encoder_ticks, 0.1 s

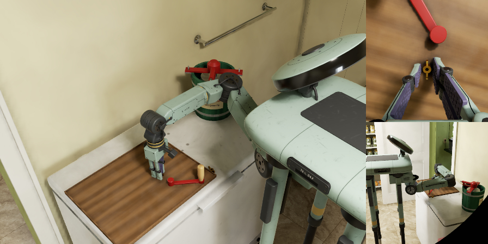R joints 20 102 -82 117 -76 91 -106, 550 271 31, -1 0 -100, -41 91 0, 23. Torso joints 612. Base. Camera -339 749 1067, 65 -44 -62, -59 -81 -4
2280,3206,1113,3383,1188,3088,842,23,612,0,0,2048

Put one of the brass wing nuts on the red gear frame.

2280,3206,1112,3386,1185,3087,844,0,612,0,0,2048
